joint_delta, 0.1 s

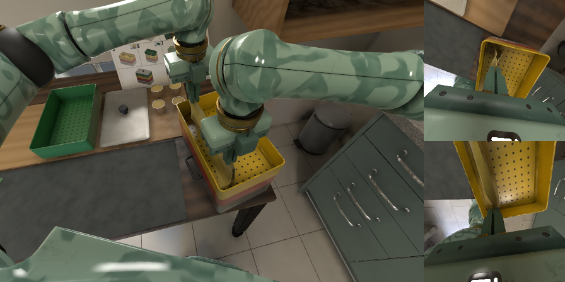R joints 94 11 -85 112 127 -115 103, 346 20 1004, -2 2 -100, 60 -80 -3, 2. L joints 91 30 -79 93 128 -125 143, 505 142 1008, -2 3 -100, 60 -80 -3, 2. Torso joints 327. Base. Head 12 55. Camera 141 15 1352, 56 12 -82, 21 -98 0

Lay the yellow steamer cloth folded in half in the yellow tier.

R487515506501494503483498 L500486495482501498497498 B500500500 E501500
